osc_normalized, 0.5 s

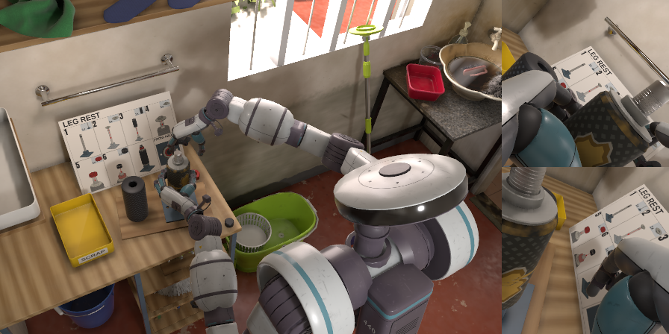R 827 68 977, -1 1 -100, 51 86 0, 50, tips 21 8 153, 21 103 153, 8 54 93. L 731 148 989, 83 -54 -16, -55 -84 -1, 68, tips 31 -11 153, 31 -99 154, 6 -100 154. Base. Camera -284 594 2348, 52 -39 -76, -52 -85 8

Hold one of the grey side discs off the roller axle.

[-0.117, 0.198, 0.558, 0.069, 0.129, -0.002, 0.53, 0.018, 0.080, -0.097, 0.017, -0.055, -0.074, 0.000, 0.000, 0.000, 0.000, 0.000, 0.000, 0.000, 0.000, 0.000, 0.11, 0.000, 0.000, 0.000, 0.000, 0.000, 0.000, 0.000, 0.000, 0.000, 0.000, 0.000, 0.000]
